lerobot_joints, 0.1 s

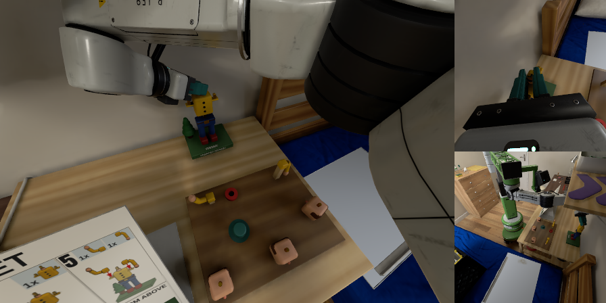R joints -19 102 -98 71 -132 101 101, 851 422 229, 81 -25 -54, -29 -96 0, 16. Torso joints 340. Base. Head 20 53. Camera 512 220 453, 57 20 -80, 34 -94 0
{"j1.pos": -18.7, "j2.pos": 102.3, "j3.pos": -98.0, "j4.pos": 71.4, "j5.pos": -131.8, "j6.pos": 101.3, "j7.pos": 101.4, "grip.pos": 17, "t1.pos": 339.9, "forward.pos": 0.0, "left.pos": 0.0, "turn_left.pos": 0.0, "pan.pos": 19.8, "tilt.pos": 52.8}

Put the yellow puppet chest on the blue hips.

{"j1.pos": -18.6, "j2.pos": 102.0, "j3.pos": -97.6, "j4.pos": 71.5, "j5.pos": -132.3, "j6.pos": 101.5, "j7.pos": 101.3, "grip.pos": 14, "t1.pos": 339.2, "forward.pos": 0.2, "left.pos": 0.1, "turn_left.pos": 0.0, "pan.pos": 19.7, "tilt.pos": 52.7}
